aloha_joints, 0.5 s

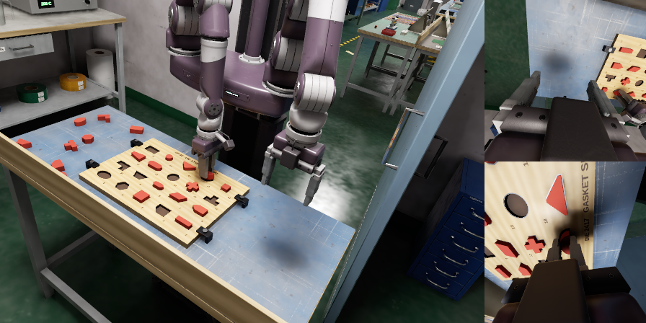R joints -55 28 62 84 87 1 58, 235 70 44, 3 8 -100, -100 0 -3, 20. L joints 32 26 13 111 0 30 -32, 372 381 235, 1 0 -100, 0 -100 0, 94. Torso joints 797. Base. Camera 953 564 682, -74 -39 -55, -54 83 15
[0.553, 0.456, 0.220, 1.936, 0.005, 0.522, -0.557, 1.00, -0.962, 0.496, 1.085, 1.475, 1.516, 0.021, 1.012, 0.21, 0.797, 0.000, 0.000, 0.000]

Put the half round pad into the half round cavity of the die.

[0.552, 0.456, 0.220, 1.936, 0.005, 0.522, -0.556, 1.00, -0.958, 0.494, 1.139, 1.423, 1.516, 0.021, 1.009, 0.00, 0.798, 0.000, 0.000, 0.000]
